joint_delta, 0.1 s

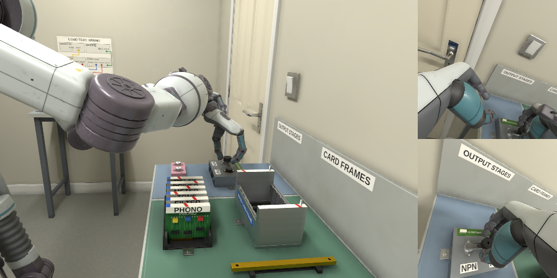R joints 70 9 -78 81 26 -97 95, 729 111 83, -1 0 -100, 87 -50 -1, 30, tips 21 33 153, 34 83 154, 9 83 155. L joints 25 18 15 100 55 -73 29, 719 304 188, 21 -79 -57, -97 -26 1, 15, tips 21 -33 153, 23 -83 155, 8 -54 93. Torso joints 568. Base. Camera 531 -760 407, 14 95 -28, 99 -14 4

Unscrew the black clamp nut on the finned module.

R500502500501501504496492t500505500i500496500m500494499 L500500500500500500500501t500500500i500500500m500500500 B500500500
